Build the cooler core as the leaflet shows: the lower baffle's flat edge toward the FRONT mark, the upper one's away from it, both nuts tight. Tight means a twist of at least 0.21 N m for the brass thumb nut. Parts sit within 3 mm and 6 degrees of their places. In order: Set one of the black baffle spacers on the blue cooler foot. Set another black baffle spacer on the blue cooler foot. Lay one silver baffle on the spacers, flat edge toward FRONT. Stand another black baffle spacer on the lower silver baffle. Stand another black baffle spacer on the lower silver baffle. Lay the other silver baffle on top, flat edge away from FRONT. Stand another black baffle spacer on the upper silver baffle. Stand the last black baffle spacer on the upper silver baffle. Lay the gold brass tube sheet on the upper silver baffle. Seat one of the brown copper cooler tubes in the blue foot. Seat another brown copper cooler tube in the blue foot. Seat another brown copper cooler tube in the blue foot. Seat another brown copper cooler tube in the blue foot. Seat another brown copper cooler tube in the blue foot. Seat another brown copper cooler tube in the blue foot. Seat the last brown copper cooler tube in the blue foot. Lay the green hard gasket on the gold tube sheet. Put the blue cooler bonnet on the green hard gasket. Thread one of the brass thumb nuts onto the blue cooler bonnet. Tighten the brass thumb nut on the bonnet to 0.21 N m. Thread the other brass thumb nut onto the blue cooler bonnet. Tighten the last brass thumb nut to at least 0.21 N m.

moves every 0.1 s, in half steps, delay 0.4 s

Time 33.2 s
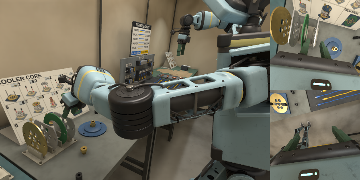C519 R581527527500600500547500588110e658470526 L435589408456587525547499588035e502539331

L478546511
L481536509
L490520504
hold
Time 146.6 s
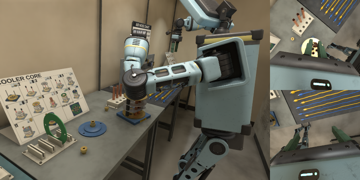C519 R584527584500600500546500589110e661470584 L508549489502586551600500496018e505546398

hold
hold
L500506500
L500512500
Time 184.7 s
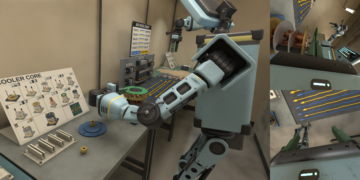C519 R584527584500600500546500589110e661470583 L494580478567500574500400500002e523578398

L502504501
L502506501
L502508501
L500510500
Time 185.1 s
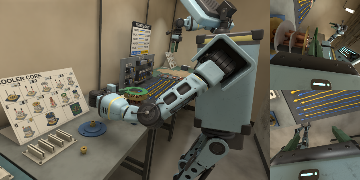C519 R584527584500600500546500589110e661470583 L494580478567500574499400500002e523578398

L500514500
L500514500
L500510500
hold
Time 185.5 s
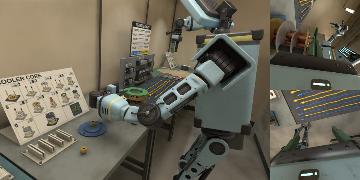C519 R584527584500600500546500589110e661470583 L495581478567500574499400500002e524578398

hold
hold
L500500500503500503500
L500500500508500508500
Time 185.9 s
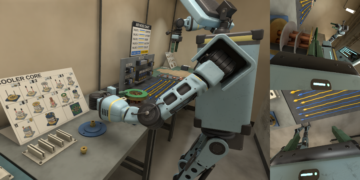C519 R584527584500600500546500589110e661470583 L495584478567500574499400500002e524579399

L500500500510500508500
L500500500508500508500
hold
hold
L500500500500500500514
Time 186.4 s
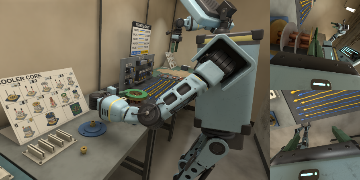C519 R584527584500600500546500589110e661470583 L495584478567500574502400497002e524579399

L500500500500500500507
L499500497
L489502489
L478500476
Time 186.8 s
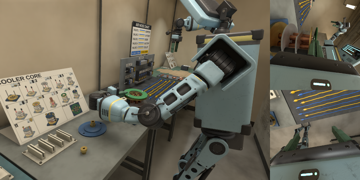C519 R584527584500600500546500589110e661470583 L495584478568500574506400494002e524579399

L459496457495498502500
L447488446489496506500
L451476452481494509500
L464472468473492513500
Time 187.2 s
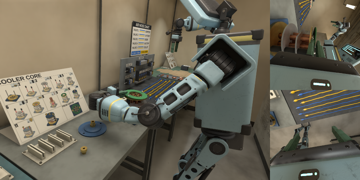C519 R584527584500600500546500589110e661470583 L494584478568500574506400494008e524579399

L472472478469490513500e484464455
L478478480469488513500
L478484480468488515500
L476490479468490515500
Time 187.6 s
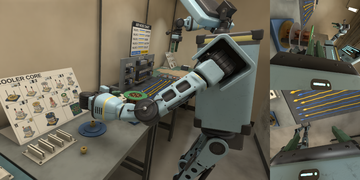C519 R584527584500600500546500589110e661470583 L484581468565508575510400502008e519573396

L475496481471490514500
L476500479469488513500
L476500479469488513500
L477502477471490514500
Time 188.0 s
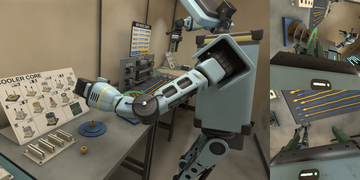C519 R584527584500600500546500589110e661470583 L479576463557533575519406527008e516565387

L475504477470490516500
L477506477468488515500
L477508477469488513500
L475510477469490513500
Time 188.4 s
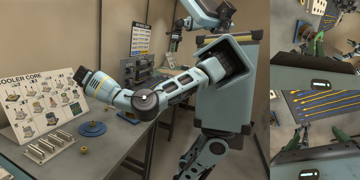C519 R584527584500600500546500589110e661470584 L474576459546555569524417550008e514559383

L475512477469490513500
L476514475468488515500
L478520476468490515500
L476524475468490515500
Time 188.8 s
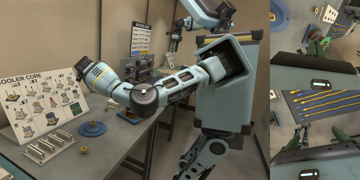C519 R584527584500600500546500589110e661470583 L468577454534574558527434570008e512554381

L476532475471490514500
L476542475471488514500
L476558475468488515500
L478570476468490515500
